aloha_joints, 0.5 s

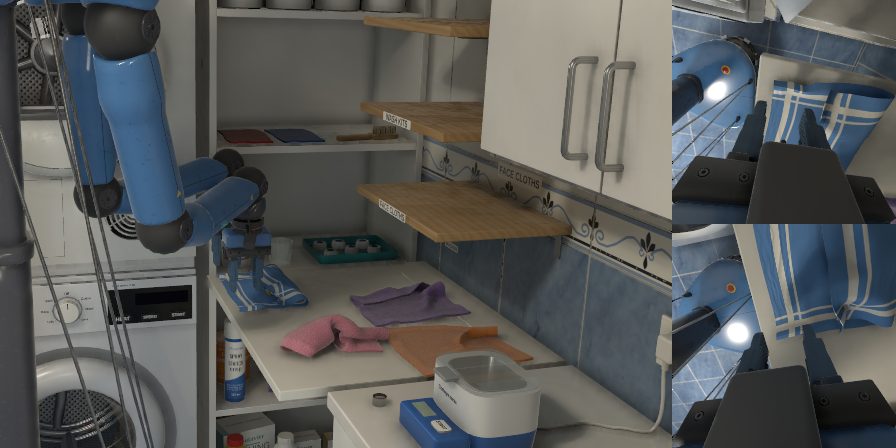R joints -47 12 88 4 -96 -41, 373 120 55, 0 9 -100, 100 -2 0, 41. L joints 19 -5 108 0 -103 70, 383 318 53, 0 0 -100, 100 -2 0, 39. Torso joints 804. Base. Camera -122 -1687 677, 35 90 -25, 94 -35 3
[0.326, -0.094, 1.883, 0.000, -1.792, 1.224, 0.42, -0.822, 0.209, 1.529, 0.063, -1.674, -0.719, 0.44, 0.804, 0.000, 0.000, 0.000]

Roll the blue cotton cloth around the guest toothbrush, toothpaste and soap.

[0.328, -0.098, 1.866, 0.002, -1.770, 1.221, 0.42, -0.823, 0.208, 1.510, 0.061, -1.654, -0.720, 0.44, 0.804, 0.000, 0.000, 0.000]
